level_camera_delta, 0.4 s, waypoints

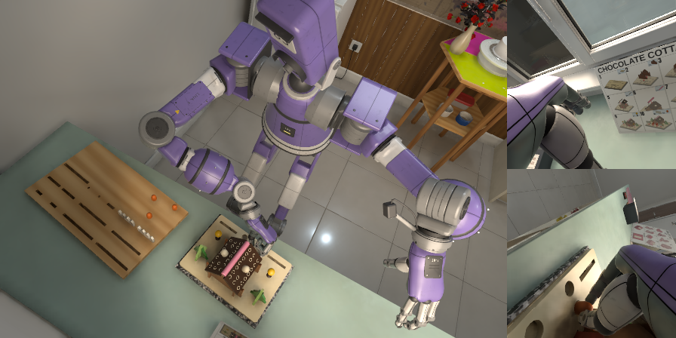R 156 1012 371, -18 83 -52, 93 -2 -36, 3, tips 15 33 124, 16 58 125, 6 45 63, -10 42 56. L 385 661 177, 0 100 0, -3 0 100, 96, tips 15 12 123, 21 -106 124, 4 -106 125, -13 -107 122. Base. Camera 1057, 12 82 56, 99 -14 0

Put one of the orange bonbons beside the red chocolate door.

R500507500500500500497t501513496i502487495m500500500r500500500 L500500500
